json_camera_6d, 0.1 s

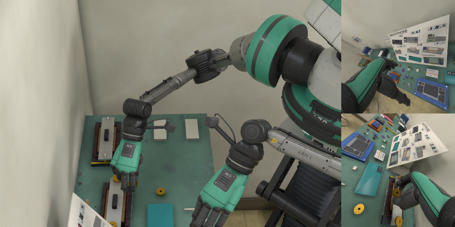R -109 201 1378, -1 75 66, -27 64 -72, 21, tips 14 28 124, 24 64 126, 6 64 125, -10 43 56, -22 42 51. L 91 225 1052, -1 74 67, 68 -49 55, 96, tips 15 12 123, 21 -106 124, 4 -106 125, -13 -107 122, -28 -104 102. Base. Camera 1183, 1 -74 -67
{"right": {"position": [-0.109, 0.201, 1.378], "rotation": [0.963, 0.189, -0.195, -0.271, 0.636, -0.723], "gripper": 0.021, "thumb": [0.014, 0.028, 0.124], "index": [0.024, 0.064, 0.126], "middle": [0.006, 0.064, 0.125], "ring": [-0.010, 0.043, 0.056], "little": [-0.022, 0.042, 0.051]}, "left": {"position": [0.091, 0.225, 1.052], "rotation": [-0.730, -0.460, 0.505, 0.683, -0.486, 0.545], "gripper": 0.096, "thumb": [0.015, 0.012, 0.123], "index": [0.021, -0.106, 0.124], "middle": [0.004, -0.106, 0.125], "ring": [-0.013, -0.107, 0.122], "little": [-0.028, -0.104, 0.102]}, "base": [0.000, 0.000, 0.000]}

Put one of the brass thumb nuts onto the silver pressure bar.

{"right": {"position": [-0.122, 0.181, 1.394], "rotation": [0.979, 0.144, -0.144, -0.203, 0.647, -0.734], "gripper": 0.005, "thumb": [0.015, 0.040, 0.121], "index": [0.023, 0.056, 0.124], "middle": [0.006, 0.060, 0.123], "ring": [-0.010, 0.043, 0.056], "little": [-0.021, 0.041, 0.052]}, "left": {"position": [0.091, 0.224, 1.052], "rotation": [-0.730, -0.460, 0.505, 0.683, -0.486, 0.545], "gripper": 0.096, "thumb": [0.015, 0.012, 0.123], "index": [0.021, -0.106, 0.124], "middle": [0.004, -0.106, 0.125], "ring": [-0.013, -0.107, 0.122], "little": [-0.028, -0.104, 0.102]}, "base": [0.000, 0.000, 0.000]}
